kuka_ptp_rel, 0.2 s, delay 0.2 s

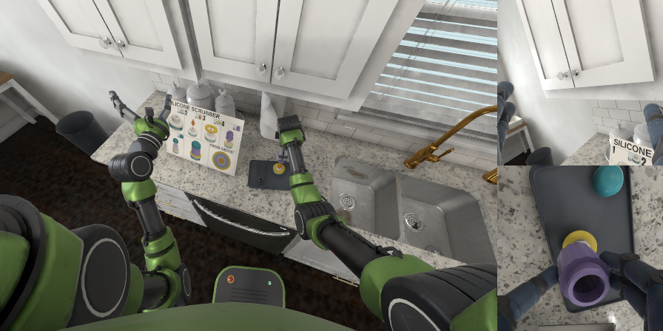R joints -13 29 75 -12 -74 -163, 660 -111 1046, -15 -4 -99, -99 9 14, 38, tips 0 -27 144, 12 27 146, -12 28 146. L joints 21 -5 142 36 -56 43, 562 367 1415, 86 47 21, 51 -79 -34, 126, tips 0 75 145, 12 -74 147, -12 -74 147. Torso joints 804. Base. Head 5 57. Camera 104 8 1796, 54 5 -84, 9 -100 0

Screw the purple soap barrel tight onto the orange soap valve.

R: PTP_REL {A1 -0.03, A2 0.05, A3 -0.14, A4 0.20, A5 0.03, A6 -0.09}
R: GRIP(23.4)
L: PTP_REL {A1 0.07, A2 0.08, A3 -0.14, A4 0.09, A5 0.01, A6 -0.06}
